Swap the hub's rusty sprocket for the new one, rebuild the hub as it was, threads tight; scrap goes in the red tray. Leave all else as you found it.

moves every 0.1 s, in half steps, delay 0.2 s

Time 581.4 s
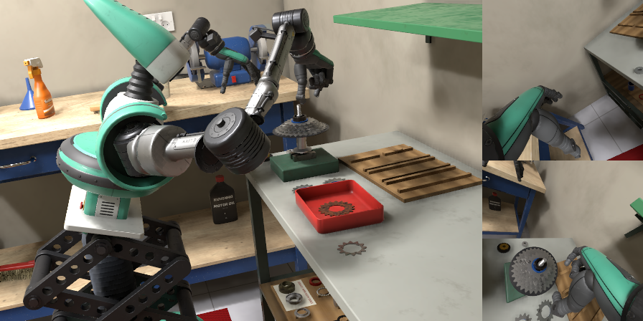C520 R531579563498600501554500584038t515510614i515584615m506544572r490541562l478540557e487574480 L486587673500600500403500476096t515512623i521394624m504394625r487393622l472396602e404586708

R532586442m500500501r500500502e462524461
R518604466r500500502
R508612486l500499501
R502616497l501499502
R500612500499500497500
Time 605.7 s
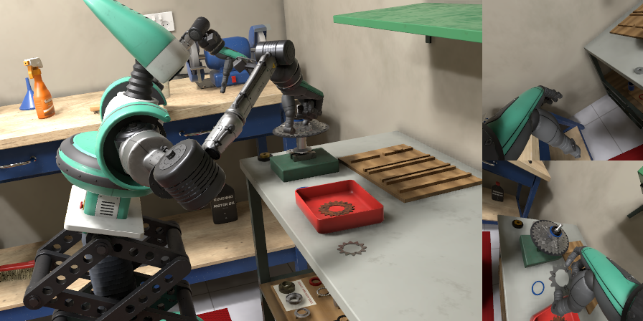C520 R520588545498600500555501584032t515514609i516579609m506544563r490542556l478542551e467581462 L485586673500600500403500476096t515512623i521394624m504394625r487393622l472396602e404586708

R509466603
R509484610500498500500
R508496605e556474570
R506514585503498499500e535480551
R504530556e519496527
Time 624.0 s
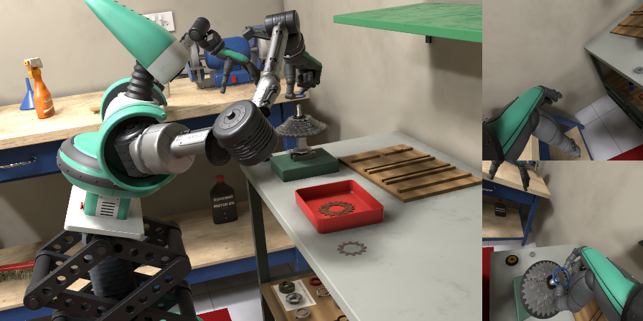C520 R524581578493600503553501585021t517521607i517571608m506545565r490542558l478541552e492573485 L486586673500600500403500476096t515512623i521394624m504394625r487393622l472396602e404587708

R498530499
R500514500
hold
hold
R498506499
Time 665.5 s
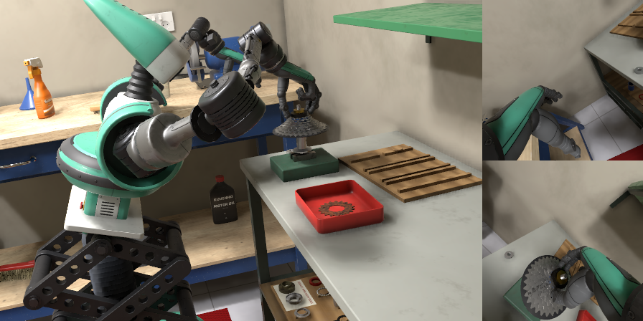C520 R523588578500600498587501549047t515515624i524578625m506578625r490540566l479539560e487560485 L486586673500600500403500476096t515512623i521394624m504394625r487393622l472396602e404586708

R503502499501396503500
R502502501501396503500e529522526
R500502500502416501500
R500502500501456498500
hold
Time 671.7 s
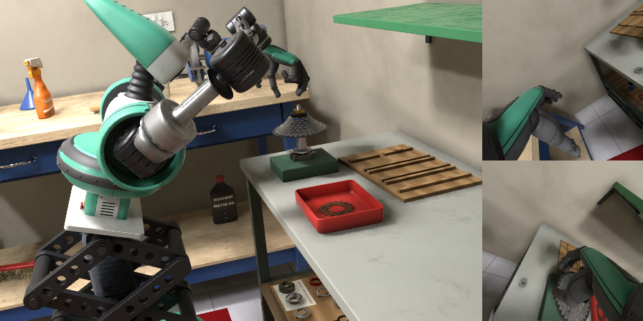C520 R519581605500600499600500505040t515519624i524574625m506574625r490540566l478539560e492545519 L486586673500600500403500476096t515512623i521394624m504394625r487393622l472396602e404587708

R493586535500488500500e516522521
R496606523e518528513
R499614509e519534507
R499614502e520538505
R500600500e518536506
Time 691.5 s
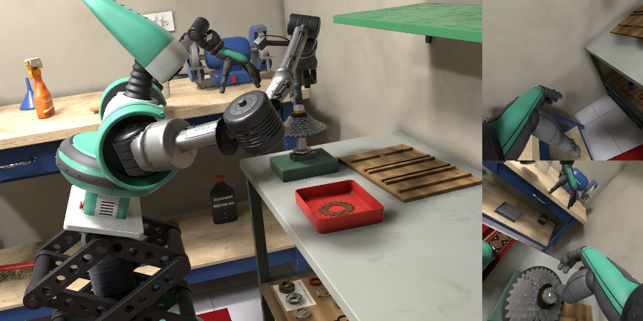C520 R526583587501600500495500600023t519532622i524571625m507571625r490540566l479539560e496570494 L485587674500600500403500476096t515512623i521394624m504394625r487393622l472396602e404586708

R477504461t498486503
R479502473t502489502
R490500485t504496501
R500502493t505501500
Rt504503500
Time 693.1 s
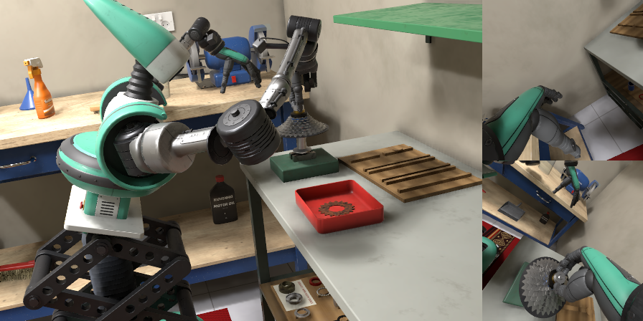C520 R524584577501600500494500600020t515529625i524564626m507565626r490540566l479539560e493573487 L486586673500600500403500476096t515512623i521394624m504394625r487393622l472396602e404586708

R498502499500508500500t502524490m499484493l501500497
R498502499500546500500t501522492m499485494r500500497
R498502499500588500500t502525490i498487495m499484493r500500497l501501497e473474468
R498500499500612500500t503523491i498488496
R501500498501618498500t506525490r500500497l500500498
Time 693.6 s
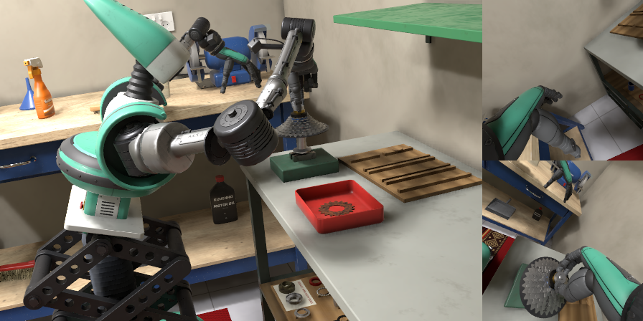C520 R523584578501600499515501599016t513532624i524562625m506564626r490540562l479539556e492572486 L486587673500600500403500476096t515512623i521394624m504394625r487393622l472396602e404586708

R501502498501620498500t509527489i497487496m500481492l500500498e493450517
R501500498501612498500t511530487i497486495m500479490r500501497l500500498
R504500498501574498500t513529487l500501498
R504502493498532499500t516531486i496486494m500476489r500501498
Rt519532486i496488495r500501498l500501499
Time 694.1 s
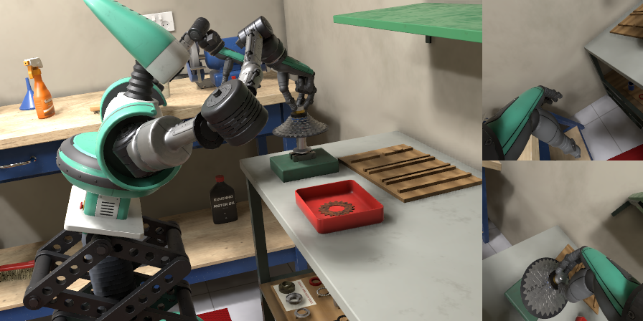C520 R523584578501600500590499544013t505534622i525558624m505565626r490540558l479540553e488562485 L485587674500600500403500476096t515512623i521394624m504394625r487393622l472396602e404587708

hold
R504502493499508502500
R504502493499532502500t520532485i496486494r499502499l500501499
R504502493499560502500
R502502492499574502500t521533485e509458552
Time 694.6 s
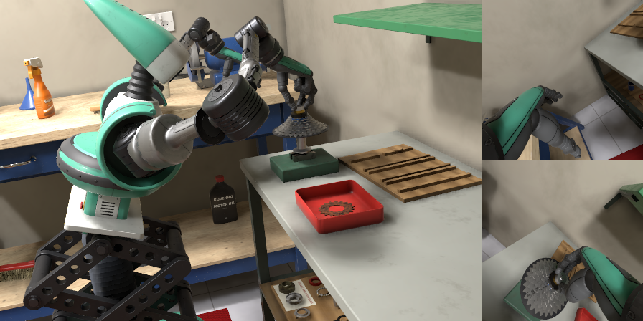C520 R523584579501600500593499536013t506534623i525558624m505565626r490542556l478541551e489560487 L485586674500600500403500476096t515512623i521394624m504394625r487393622l472396602e404587708

R502502492499574502500t517525491i497489496m500482492
R501502491499550502500t506509498i498497499m500493498
Rt501500500i500502500m499500500r500499500
Rt502499500i499503500m499501500
R501502491499504502500t502498500i499502500m499502500
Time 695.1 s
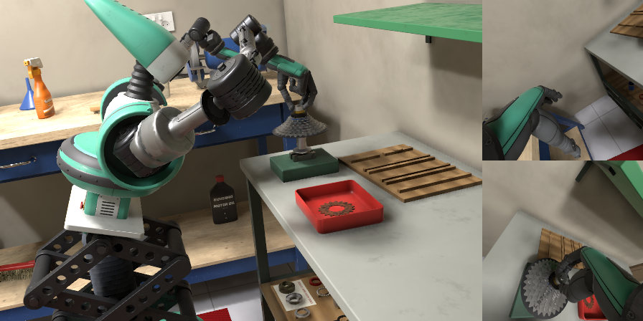C520 R523584579501600500599499488013t504533622i526557625m506566626r490543556l478542551e491553497 L486587674500600500403500476096t515512623i521394624m504394625r487393622l472396602e404587708

R499502497t501498500i499501500m500503500
Rt502493500i499504499m500505499r500500502l500499501
Rt505492501i499508499m501505499r500499504l501498503
Rt506493501i499509499m501503499r500498507l501498506
Rt506496502i499506501m501500500l501499504
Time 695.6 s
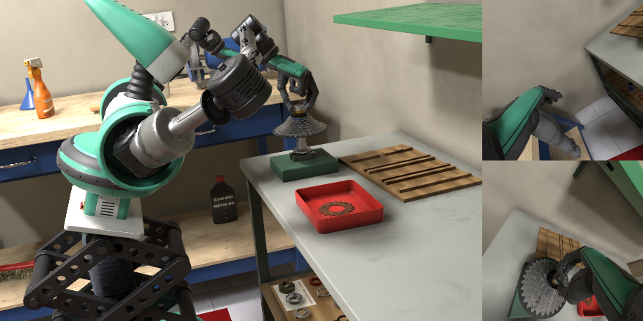C520 R523584578501600499599499486024t507528623i525565625m505570626r490542557l478541551e491553498 L486587673500600500403500476096t515512623i521394624m504394625r487393622l472396602e404587708

Rt504499501i499501501r500500504
Rm500499500r500501503l500500502
Rt502500500r500500502
Rt501500500r500500502
Rl500500502
Rr500500501
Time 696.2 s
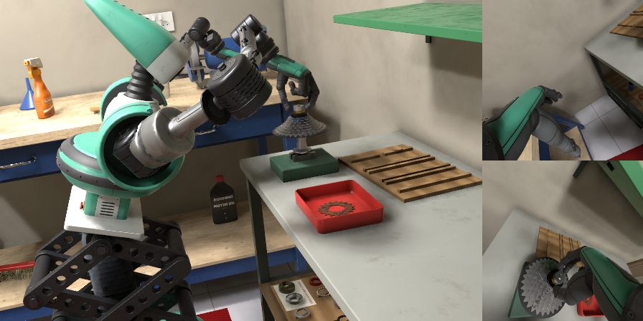C520 R523584578501600499599499486032t515523624i524571625m506571625r490540565l478540558e491553498 L486586673500600500403500476096t515512623i521394624m504394625r487393622l472396602e404587708

hold
Rl501499501
R499502502
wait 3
R498502499500454500500
R498502499499408502500e484540433
R500502496499384502500
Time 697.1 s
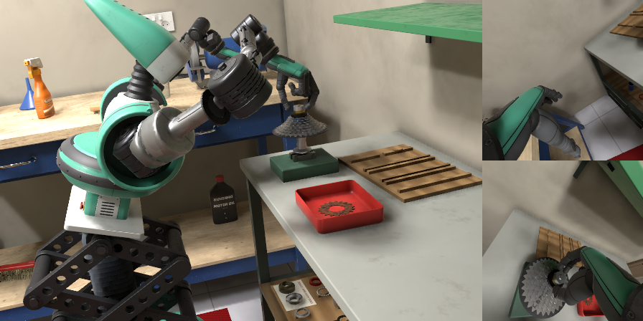C520 R523584578501600499599499486032t515523624i524571625m506571625r490540566l479539560e491553498 L486586673500600500403500476096t515512623i521394624m504394625r487393622l472396602e404587708

R500502496502382501500
R501502498502380501500
R501502498503388499500e497540477
R503502499503428499500
R501500498503470499500
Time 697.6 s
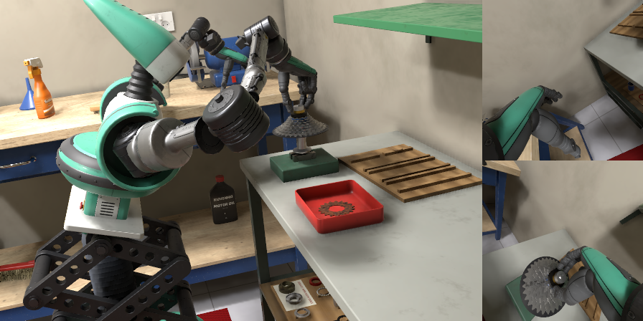C520 R523584578500600498571501570032t515523624i524571625m506571625r490540566l479539560e488566484 L486586673500600500403500476096t515512623i521394624m504394625r487393622l472396602e404586708

hold
Rt500503500i500497500m500497500
Rt500505500i500495500m500495500
Rt500505500i500495500m500495500
Rt500505500i500495500m500495500
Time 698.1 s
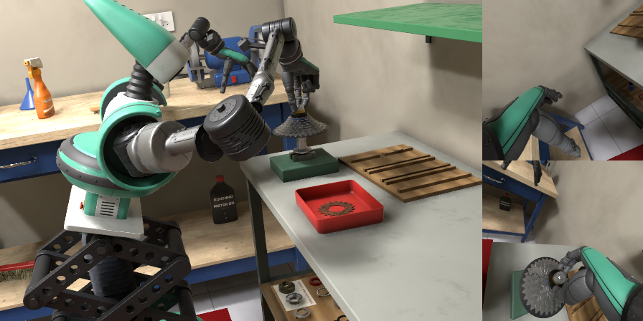C520 R523584578500600499545500589032t515523624i524570625m506570625r490540566l479539560e488569482 L485586673500600500403500476096t515512623i521394624m504394625r487393622l472396602e404586708

Rt500505500i500495500m500495500
Rt500504500i500499500m500494500
Rt501505499i499497499m500497499
Rt502518494i498490497m500491496r500500498l500501498
Rt504530487i498484494m499485492r500500497l500500497
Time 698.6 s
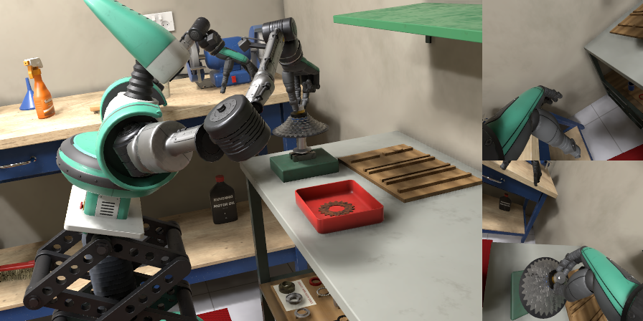C520 R523584578500600500545500589019t515530625i524564625m506564626r490540566l479539560e488569482 L486586673500600500403500476096t515512623i521394624m504394625r487393622l472396602e404586708

Rt504533485i498482494m499483491l501500497
R498502499500508500500t504533485i497482494m499481491r500500497l501500497
R498502499500546500500t505533485r500500497
R499502502499588502500l500500498
R499502502497614501500t508533485m499480490r500500497l500500498
R500502500498620499500e510440550
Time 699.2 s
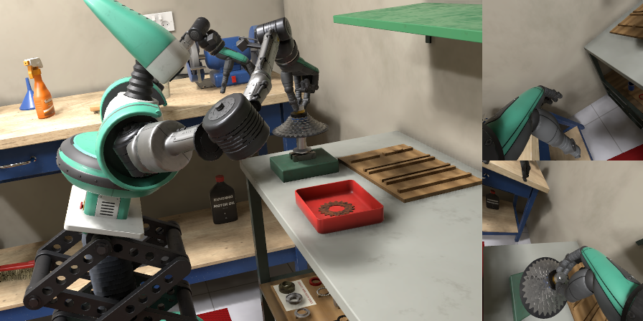C520 R523584578500600500562500579016t510532624i523562625m506565626r490540561l479539555e488568482 L486586673500600500403500476096t515512623i521394624m504394625r487393622l472396602e404586708

R501502498498620499500t516532485i498486494m499479489r500501497l500501498
R502504497500612500500e514440578
R501502494498574499500t518531486i497489496m499477489r500501498l500501498
R501502494497532501500
R501502491t524531486i497493497m498475488r500501499l500501499
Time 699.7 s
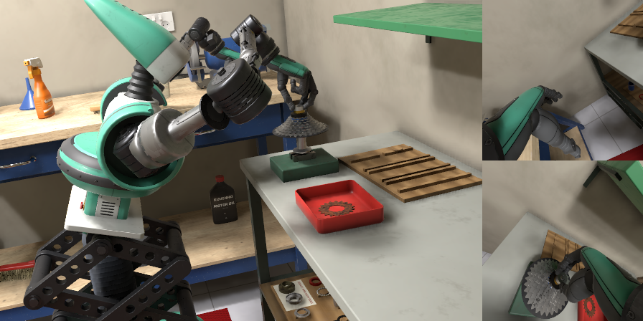C520 R523584579501600500600499493011t503535622i525556623m507566626r490541558l479540553e491555495 L486587674500600500403500476096t515512623i521394624m504394625r487393622l472396602e404587708

hold
Rt518525491i498495498m499481492
R500502488499504502500t507508498i499498499m500493498
Rt500499500i500501500m500501500r500499500l500499500
Rt500498500
Rt501498500i499502500m499502500
R502502489t501497500i500503500m500502500
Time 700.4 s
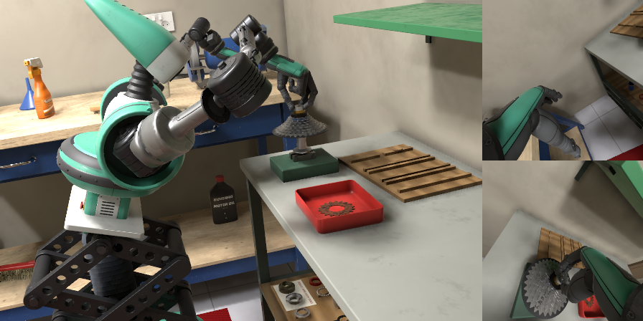C520 R523584579501600499599499487013t501534622i525556624m507568626r490541557l478541551e491553498 L485587674500600500403500476096t515512623i521394624m504394625r487393622l472396602e404587708

Rt503493501i501509501m500505500r500500502l501500501
R502502489t507489502i500516501m500508499r500499504l500500503
Rt510491502i499519501m500505499r500500507l500499503
Rt509494502i497512501m500501500l500499505
R499498502t506497501i498504501m500499500r500500504
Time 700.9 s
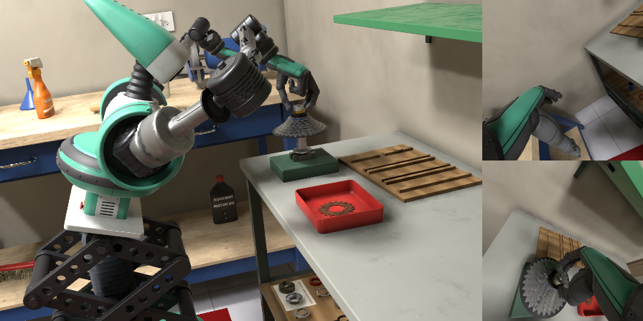C520 R523584578501600499599499485031t506525623i526567625m507575626r491540559l478540553e491552498 L486586673500600500403500476096t515512623i521394624m504394625r487393622l472396602e404586708

R498484503t503493501i499504501m500504500l501500504
R497468498t502497500i501500500m500502500r500500502
R492460482500494500500t501493500i500506500m500507500
R486462461502488501500t501489500i500510500m500510500l500500501
R476470435502482501500t501488500i500512500m500511500
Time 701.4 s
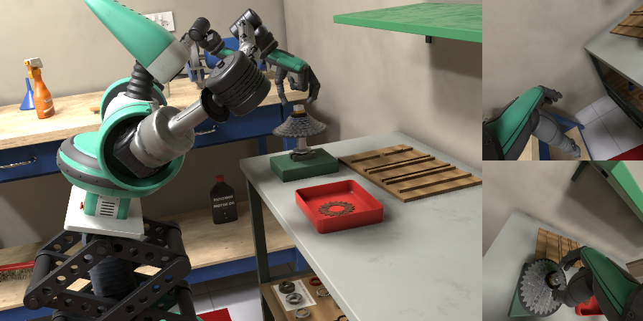C520 R523579578500600499599499486045t514517625i524577625m507578626r491540565l479539559e491552499 L486586673500600500403500476096t515512623i521394624m504394625r487393622l472396602e404587708

R468478416500476500500e458524415
R465484405500474500500e448534407
R464484404500472500500t500498500e444542411
R464486407500474500500e442546421
R467486415500476500500
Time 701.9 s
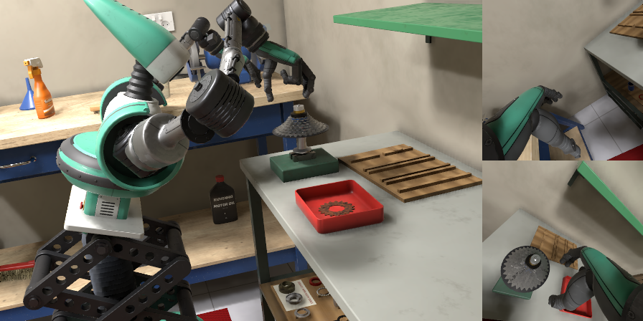C520 R516572559500600500600500504069t515505624i524589625m507589626r491540566l479539559e482556482 L486586673500600500403500476096t515512623i521394624m504394625r487393622l472396602e404586708

R474490431499480502500
R483492450499486502500
R490498473499492502500
hold
hold
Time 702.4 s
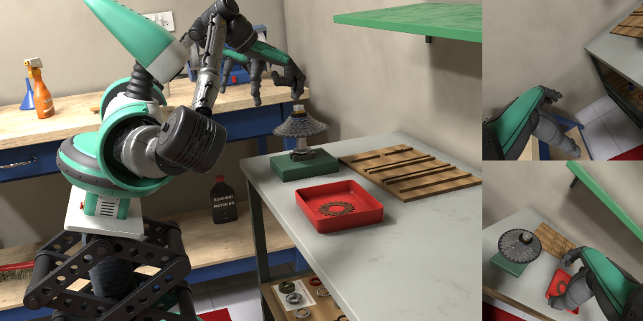C520 R509569541500600500597499522070t515504625i524589625m507589626r491540566l479539559e469567466 L486586673500600500403500476096t515512623i521394624m504394625r487393622l472396602e404586708

hold
hold
hold
hold
hold
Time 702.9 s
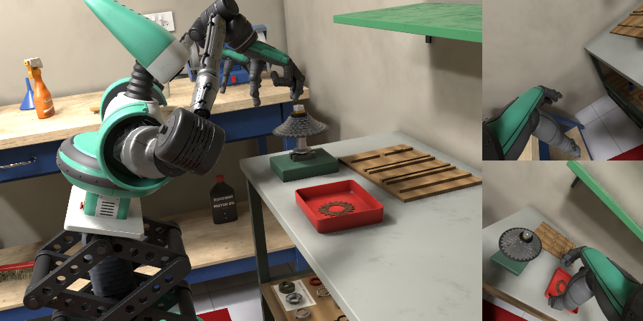C520 R509569541500600500597500523070t515504625i524589625m507589626r491540566l479539559e468568465 L486586673500600500403500476096t515512623i521394624m504394625r487393622l472396602e404586708

hold
hold
hold
hold
hold
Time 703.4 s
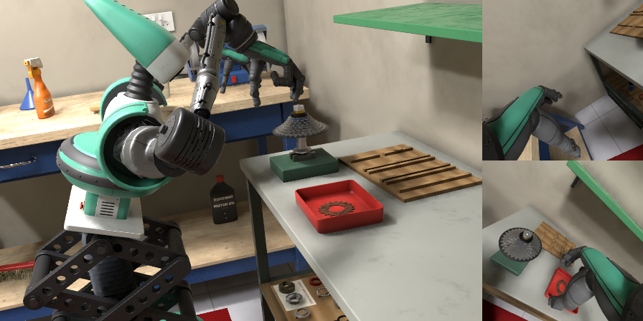C520 R509569541500600500597500523070t515504625i524589625m507589626r491540566l479539559e468568465 L486586673500600500403500476096t515512623i521394624m504394625r487393622l472396602e404586708

done
